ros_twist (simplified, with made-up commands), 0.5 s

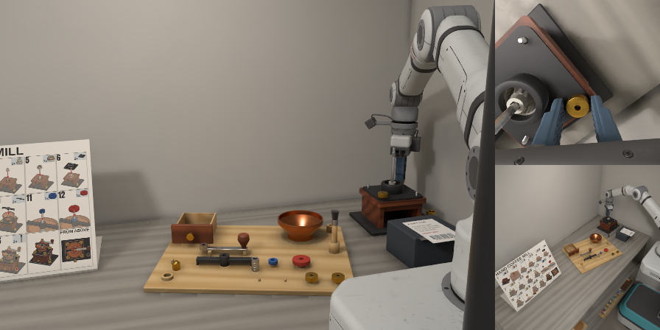R 718 -244 108, -3 3 -100, 78 -62 -4, 30. Base. Camera -391 449 488, 94 -23 -26, -25 -97 -3

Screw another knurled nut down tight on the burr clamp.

twist: {linear: {x: 0.001, y: 0.000, z: 0.000}, angular: {x: -0.01, y: 0.01, z: -0.20}}
gripper: {position: 0.014}
cmd_vel: {linear: {x: 0.000, y: 0.000}, angular: {z: 0.000}}
